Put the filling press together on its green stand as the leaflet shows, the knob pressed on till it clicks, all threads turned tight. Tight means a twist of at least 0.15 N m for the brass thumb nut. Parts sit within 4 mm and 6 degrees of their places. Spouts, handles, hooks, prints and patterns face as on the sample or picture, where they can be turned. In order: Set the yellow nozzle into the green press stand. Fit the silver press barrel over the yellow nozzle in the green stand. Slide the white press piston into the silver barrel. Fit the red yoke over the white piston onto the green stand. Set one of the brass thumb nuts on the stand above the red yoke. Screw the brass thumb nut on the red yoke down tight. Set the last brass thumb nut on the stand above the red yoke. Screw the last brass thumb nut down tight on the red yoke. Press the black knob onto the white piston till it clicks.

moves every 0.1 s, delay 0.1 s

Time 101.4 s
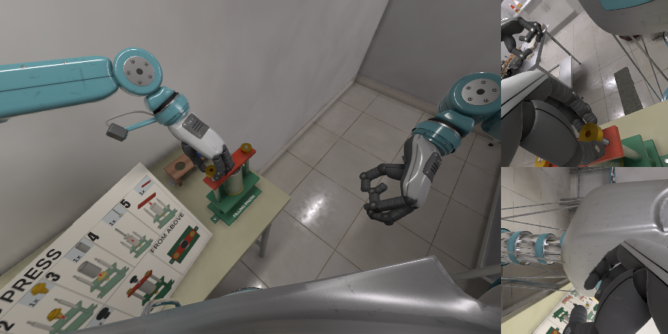C555 R553590298434575507483495402013t517527606i517567608m506543574e631546267 L480595318500600500407500537020t515470624i524436625m507435625e402535289

L499506500
L500506500
L500506500
L500506500
L500505500
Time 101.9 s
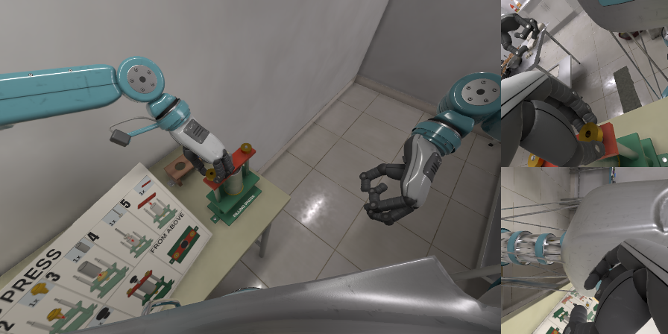C555 R553590298434575507483495402013t517527606i517567608m506543574e631546267 L479599318500600500407500537020t515470624i524436625m506435625e402537289

L500506500
L500505500
hold
L500500500
hold
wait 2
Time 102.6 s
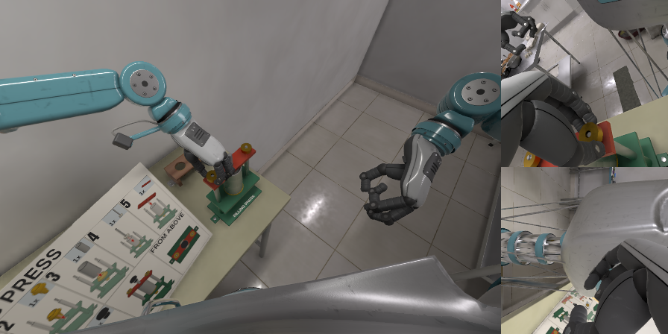C555 R553590298434575507483495402013t517527606i517567608m506543574e631546267 L479600318500600500407500537021t515471625i524436625m507435625e402538289

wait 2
Lt500490498i500503500m500506498
L499500500t500498500i500501500m500501500
Lt500501500i500499500m500499500
Lt500501500i500499500m500499500
Lt500502500i500498500m500498500
L500500500t500503500i500497500m500498500
Lt500508500i500492500m500493500
Lm500493500
Li500495500m500495500
hold
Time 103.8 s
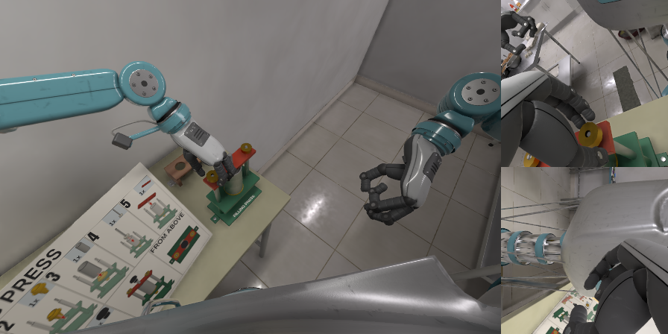C555 R553590298434575507483495402013t517527606i517567608m506543574e631546267 L479600318500600500407500537037t515479625i524427625m507426626e402538289

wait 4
L505500502
L516500505
L524501506
L525501501
L520500492
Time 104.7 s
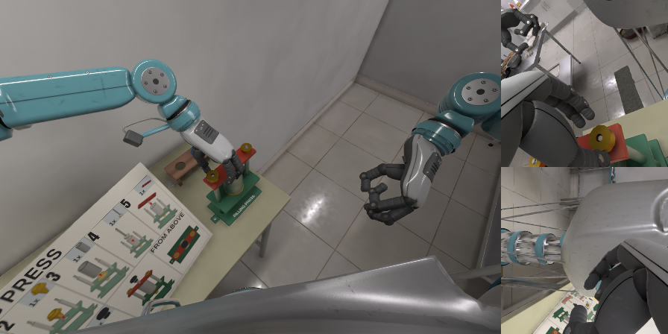C555 R553590298434575507483495402013t517527606i517567608m506543574e632546267 L485600320500600500407500537042t515483625i524427625m507426626e407539292

L513500483t502495499
L503500480t504495499e495496498
L492501481t506496500e486495493
L483501487t507500500e481497490
L478502497t505504501e482500490
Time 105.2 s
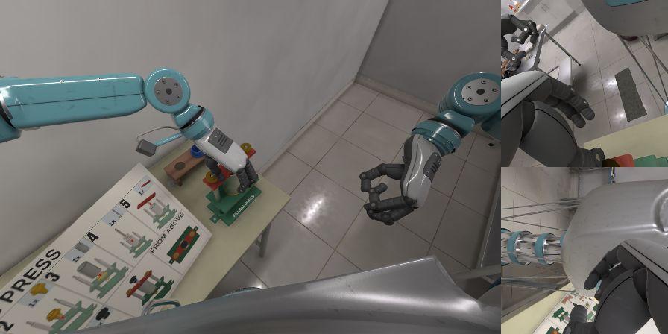C555 R553590298434575507483495402013t517527606i517567608m506543574e631546267 L490600313500600500407500537034t513475623i524427625m507426626e407537292

L480502507t503506501e489501494
L487501516t499508501
L496500520t497508501
L506500520t493507501
L515501513t492502500
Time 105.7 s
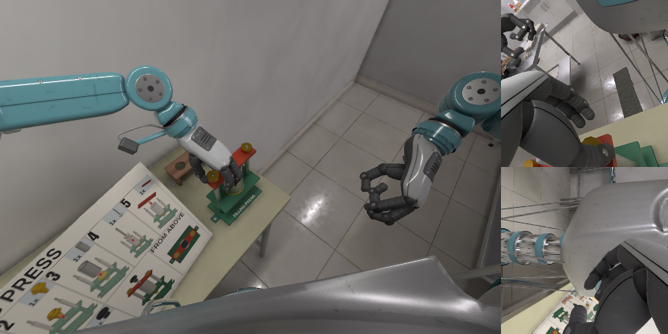C555 R553589298434575507483495402013t517527606i517567608m506543574e632546267 L483600316500600500407500536040t522481624i524427625m507426626e404538290

L520500503t493498500
L518500493t496495500
L512500484t499493500
L503501480t502493500e494495497
L492501481t505494500e486495493
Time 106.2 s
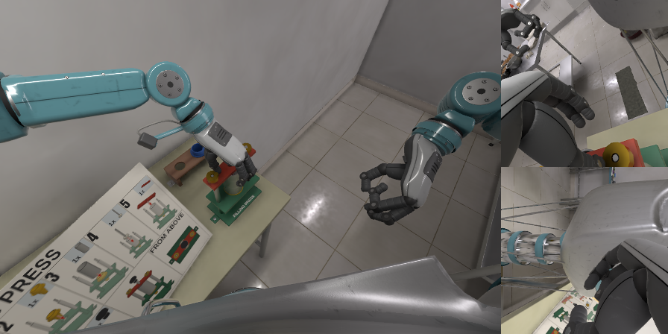C555 R553589298434575507483495402013t517527606i517567608m506543574e631546267 L490600317500600500407500537043t509484624i524427625m507426626e409538293

L483501487t508498500e483497491
L478502497t508503501e482500490
L479502507t505507501e488502493
L486501516t501510501e497503498
L496500520t498510501e507502504
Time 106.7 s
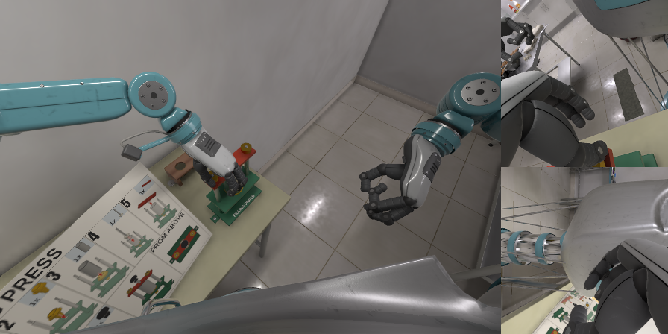C555 R553590298434575507483495402013t517527606i517567608m506543574e631546267 L484600313500600500407500537032t519473624i524427625m507426626e403538290

L506500520t494508501e514502508
L515501514t492503500e517502509
L519501504t493498500e515501508
L518500493t495495499e510500505
L512500484t498493500e500498500
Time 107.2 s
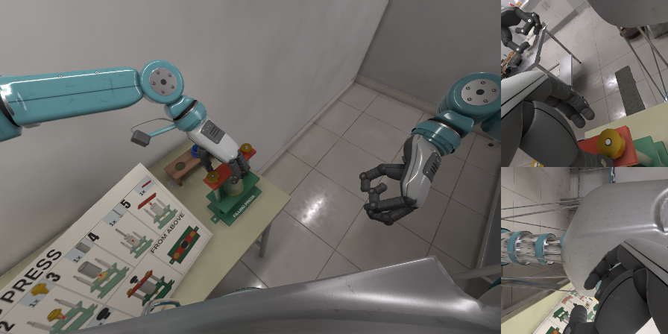C555 R553590298434575507483495402013t517527606i517567608m506543574e631546267 L487600320500600500407500537047t514488625i524427625m507426626e409538292

L503500480t502493500e492497496
L493500481t505494500e486497493
L484501486t509497500e483498491
L478501496t509503501e483499491
L479501507t506506501e488501493
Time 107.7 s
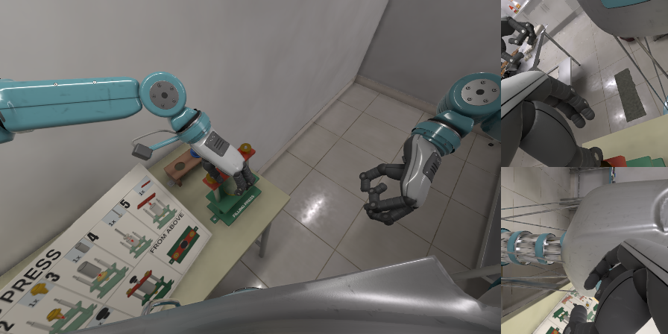C555 R553590298434575507483495402013t517527606i517567608m506543574e631546267 L488600312500600500407500537032t512473623i524427625m507426626e406537291

L486501517t502509502e497502498
L496501520t498509501e506503503
L506501519t494508501e514503508
L515501514t492503500e517502509
L520500504t493498500e515501508
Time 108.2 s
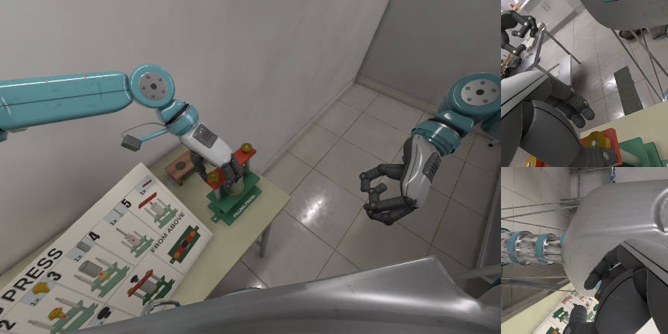C555 R553590298435575507483495402013t517527606i517567608m506543574e632546267 L484601318500600500407500536044t521485625i524427625m507426626e406538291

L518500493t495495500e508500504
L512500483t498493500e501498501
L503500480t501493500e492497496
L492501481t505494500e486497493
L484501486t509496500e483498491
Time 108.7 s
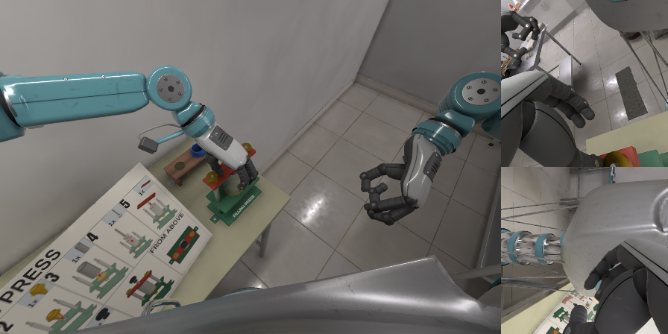C555 R553589298434575507483495402013t517527606i517567608m506543574e631546267 L490600315500600500407500537040t506481624i524427625m507426626e409538292

L478502494t512501501e484500491
L478502504t513507502e488501493
L484502515t508512502e495502497
L489502519t506520503e502503501
L491501514t502527505e500501500
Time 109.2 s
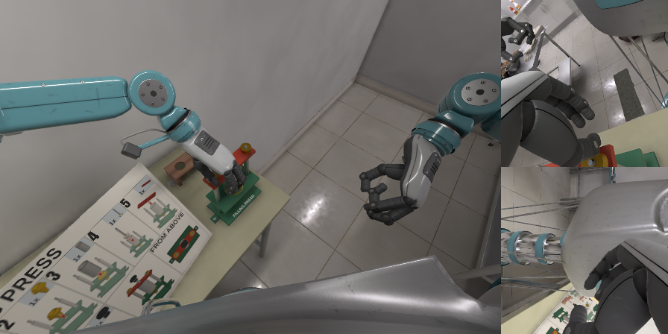C555 R553590298434575507483495402013t517527606i517567608m506543574e631546267 L484600314501600500407501537019t519460620i524427625m507426626e403538290

L491501509t496534506e498499499
Lt493539506
Lt491543505
Lt488547504
L498499498t486550502
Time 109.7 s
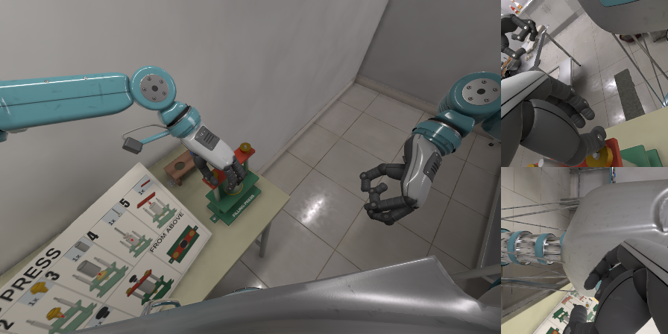C555 R553589298434575508483495402013t517527606i517567608m506543574e631546267 L484600316501600499407501537019t526460620i524427625m507426626e404538291

L511496483t484552500
L506496481t483547498
L488497490t488536496
L476499502e484498490
L477501511t503481502e489500493
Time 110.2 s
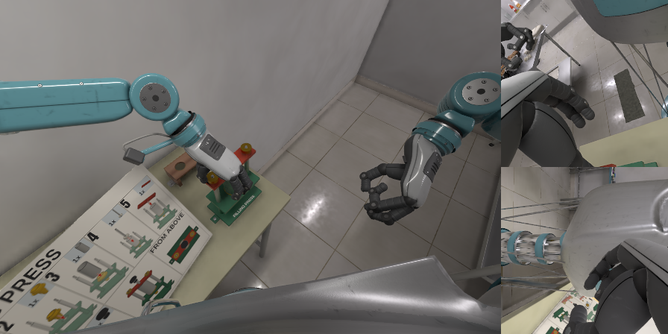C555 R553589298434575507483495402013t517527606i517567608m506543574e631546267 L486599309500600500407500536068t509509622i524427625m507426626e403536289

L485503519t508470503e497503498
L494507524t508471502e507507504
L499507519e510505506
L500504509t502493500
L500501502500500500500
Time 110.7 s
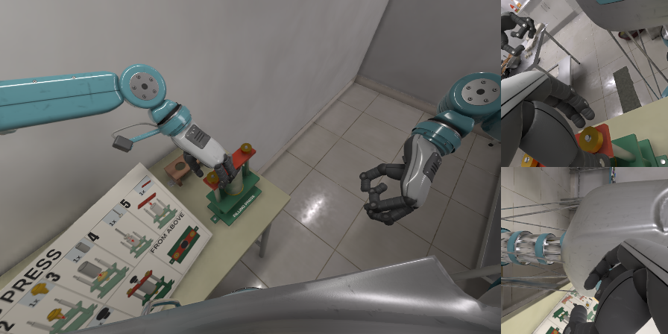C555 R553590298434575507483495402013t517527606i517567608m506543574e631546267 L480601318500600500407500537042t514483624i524427625m507426626e402538289

hold
hold
Lt500497500i500503500m500504500
L500500500500501500500t500495500i500505500m500506500
hold
L500500500500501500500t500495500i500505500m500506500
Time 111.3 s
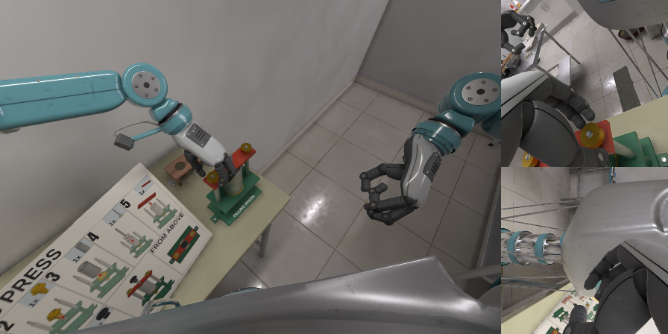C555 R553590298434575507483495402013t517527606i517567608m506543574e631546267 L480601318500600500407500537035t515478625i524429625m507429626e403538289

L500500500500502500500t500496500i500505500m500506500
L500500500500502500500t500495500i500505500m500506500
L500500500500502500500t500495500i500505500m500506500
L500500500500502500500t500500499i500505500m500501499
Lt500491498i499504499m500506498
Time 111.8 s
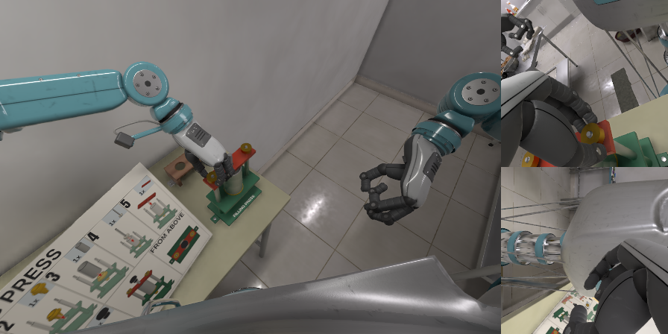C555 R553590298434575507483495402013t517527606i517567608m506543574e631546267 L480601318500600500408500540023t515473625i524435626m507435626e403538290

L500500500500501500500t502476492i498510496m499512494
L500500500500503500500t504464485i497516493m499518491
L500500500500508500500t502471489i498513495m499515493
L500499500500515500500t501474490i498511496m499514494
L500499500500522500500t501471488i498513495m499515493
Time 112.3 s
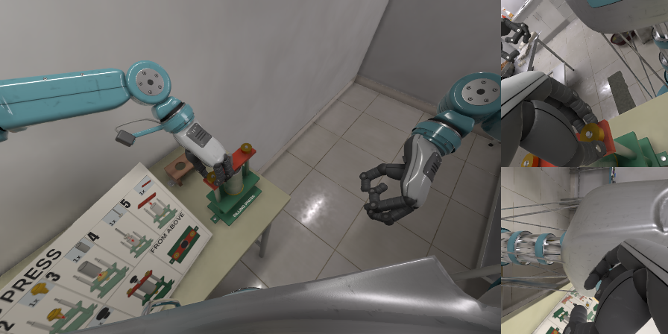C555 R553590298434575507483495402013t517527606i517567608m506543574e632546267 L480601318500600500411501545019t517471624i524437625m507437625e405539290

L500499500500527500500t500468486i498516494m499517492
L500499500500529500500t499465484i498518493m499518491e525500511
L500499499500529500500t497465484i497519493
L499499499500529500500t495466484m500516492
L499499499500528500500
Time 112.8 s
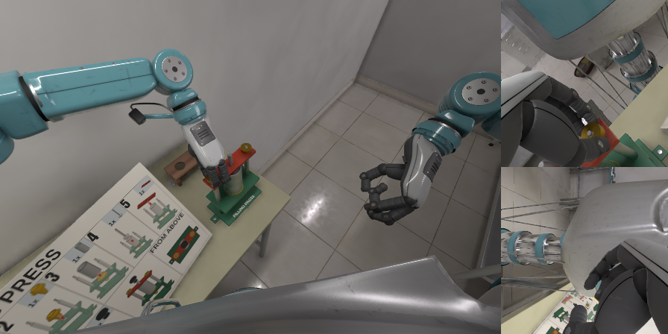C555 R553590298434575507483495402013t517527606i517567608m506543574e631546267 L480601318501600499440501580018t523470624i524436625m505439625e416541295

L498499499500522500500t493465484m501514493e519497506
L498499499500515500500
L497499499501511501500t490465484i499521492
L497499499501510501500
L497499499500510501500
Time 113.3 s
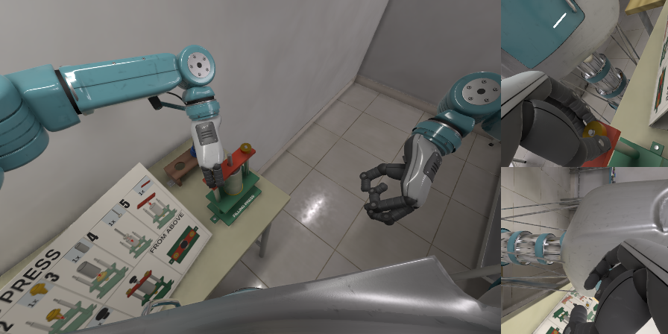C555 R553589298434575507483495402013t517527606i517567608m506543574e631546267 L480601318501600499470501595017t524470624i523435625m506441624e425540298

L497499499500511500500t488465484i496519493m499512494
L497499499500511500500
L497499499500511500500
L498499499500511501500t486466484m501513494
L498499499500511501500
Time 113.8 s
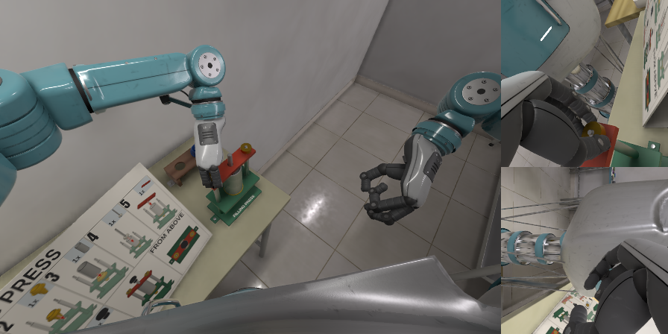C555 R553589298434575507483495402013t517527606i517567608m506543574e631546267 L480601318501600499487501599016t524469624i523435625m504441624e429540299

L497499499501510500500
L497499499501510500500t484467483i498521492
hold
hold
L499500500500500500500
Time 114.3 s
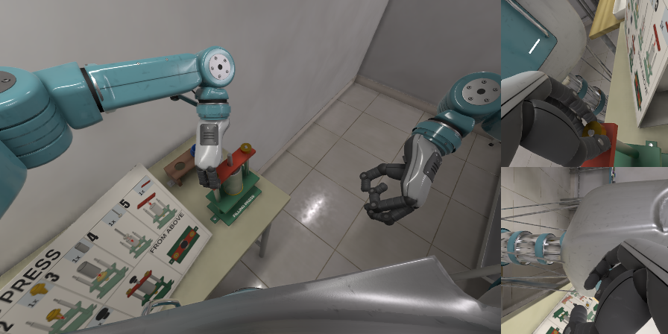C555 R553589298434575507483495402013t517527606i517567608m506543574e631546267 L480601318501600499501501600016t524469624i524435625m505441625e432540299

hold
hold
Li497519493m501512494
L499500499
L500500500500500500500
hold
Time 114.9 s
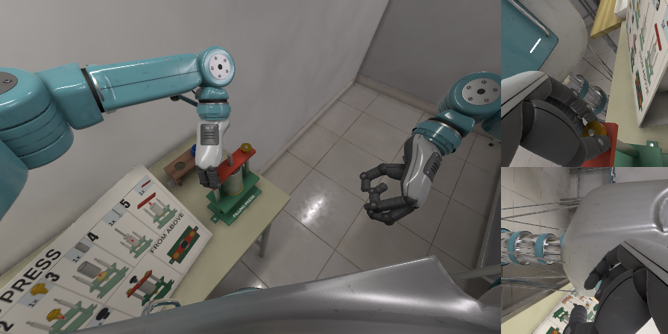C555 R553589298434575507483495402013t517527606i517567608m506543574e631546267 L481601318501600499500501600016t524469623i524435625m506441625e432541299

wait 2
L498499500t489477491i498513496m500507497
L496499500501502501500t497495499i500503499m500502499
Lt500501500i500499500m500499500
L496499500501500501500t500501500i500499500m501499500
L496499500t498502500i500498500m501498500
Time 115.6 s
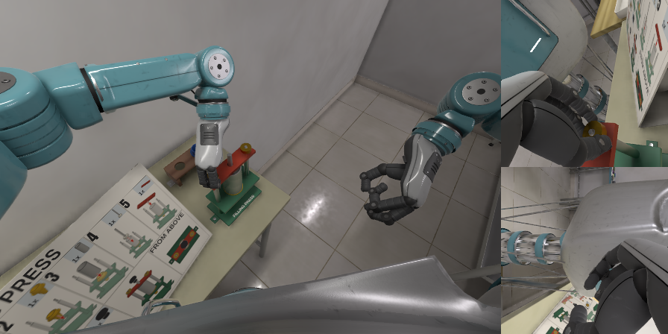C555 R553590298434575507483495402013t517527606i517567608m506543574e631546267 L480601318501600499500501600018t526470624i525434626m505440625e432541299

L496498500500499501500t498502500i500498500m501497500
L496497500t496507500i500494500m501489500
L496495500t493508501i499493500m501486500
L497492500t493506501i499496500m501485500
L500490500t494503500i499500500m501494500
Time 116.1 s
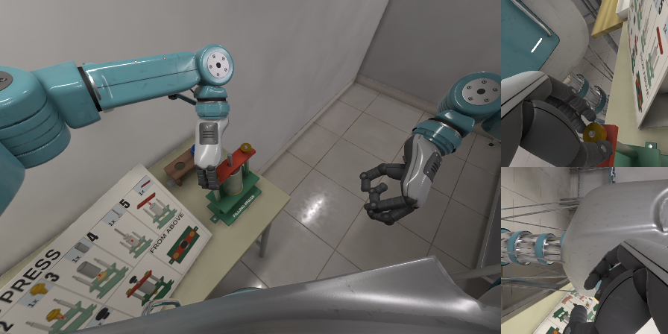C555 R553589298434575507483495402013t517527606i517567608m506543574e631546267 L480600318500600500498500600032t522476624i524428626m506431625e431540299

L501490500m501500500
L500492500t498500500m500503500
hold
L500498500
hold
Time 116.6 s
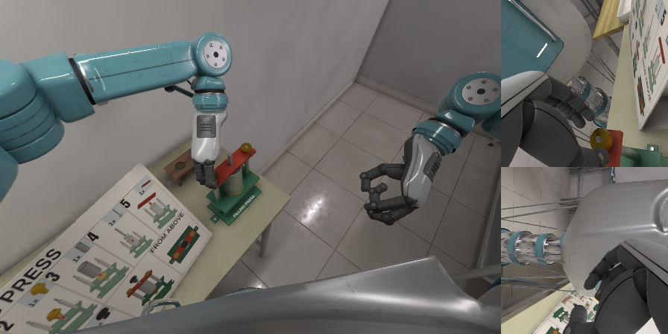C555 R553589298434575507483495402013t517527606i517567608m506543574e631546267 L480596318500600500498500600037t516479624i524428626m507427625e431538299

hold
hold
L499491500500498499500t499505500i500494500m500495500
L497481500500494499500t499509500i500491500m500491500
L492472501500489498500e483484498
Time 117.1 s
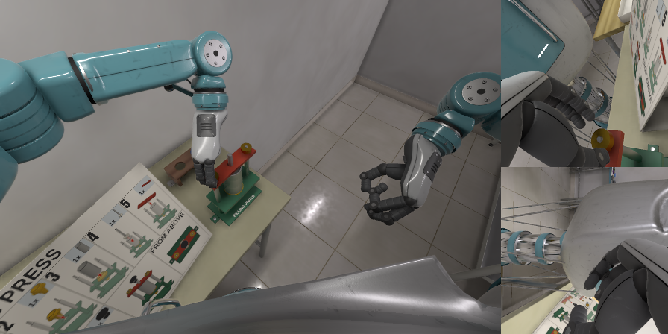C555 R553589298434575507483495402013t517527606i517567608m506543574e631546267 L480594318500600500497500600038t516480625i524427626m506426625e430537299

L487468502500486497500t500505500
L482469502501484496500
L477473502501482496500
L473477501501482495500
L472481500501482495500
